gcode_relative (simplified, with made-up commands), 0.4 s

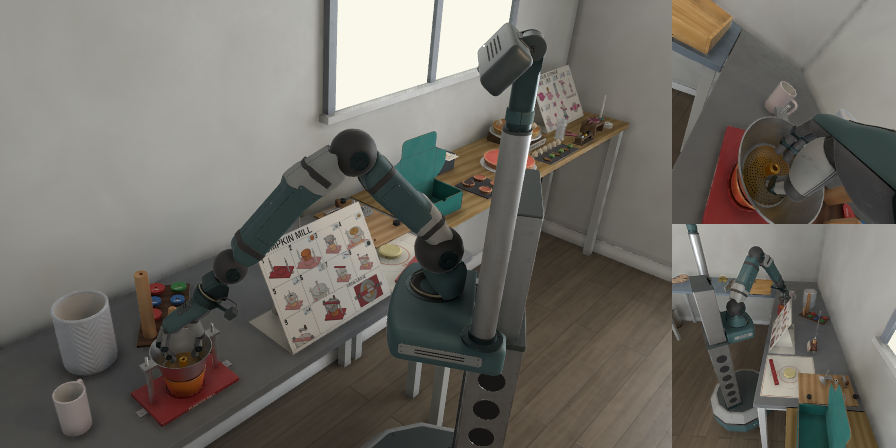R 579 310 102, 1 3 -100, 89 46 3, 32, tips 15 23 124, 24 70 125, 6 70 125. Base. Camera 5 1279 1039, 20 -85 -48, -97 -24 2

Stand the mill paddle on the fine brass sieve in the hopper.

G91 G1 X10.8 Y-18.6 Z54.3 A0.0 B0.2 C-2.1 S31.8
